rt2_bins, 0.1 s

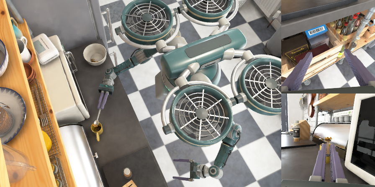R 473 -85 1005, 56 82 14, 83 -56 0, 8. L 218 369 865, 66 -44 -61, -47 -88 13, 80. Camera 469 435 2260, -17 -37 -91, -92 40 1

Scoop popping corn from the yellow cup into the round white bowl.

0 128 128 128 129 128 128 255 128 128 128 128 128 128 0
